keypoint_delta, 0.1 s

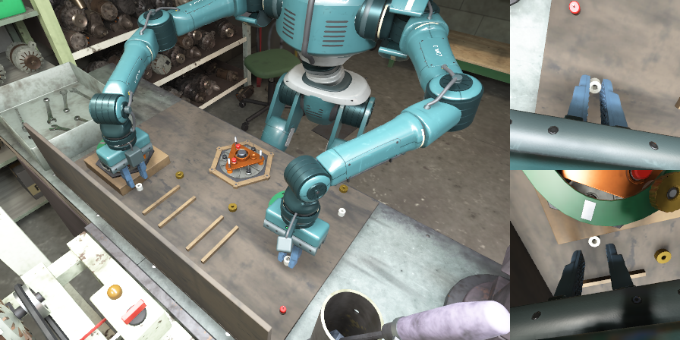R -299 590 554, 0 100 1, 63 -1 77, 29. L 66 593 333, -9 99 -14, -81 1 58, 15. Base. Camera 650, 0 71 70, 100 0 0

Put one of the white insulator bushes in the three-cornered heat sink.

R500500500 L476489548512500493488500510 B500500500
